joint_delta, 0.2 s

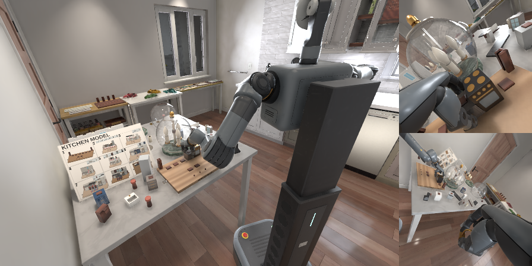R joints 29 84 -19 119 107 -66 -28, 512 -251 1205, 1 0 -100, 42 91 0, 1, tips 17 35 123, 25 60 124, 6 45 64, -14 43 56. L joints -35 45 -6 114 -1 -40 58, 384 452 913, 9 4 -100, -91 -41 -10, 53, tips 17 -11 124, 27 -80 125, 6 -80 124, -14 -43 57. Torso joints 829. Base. Camera -527 587 1524, 87 -20 -45, -25 -97 -5

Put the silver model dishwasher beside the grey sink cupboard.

R500500500500500500500499t502507498i499493498m500500500r500500500 L492511510521512487499514t500507500i501492500m500492500r500501505
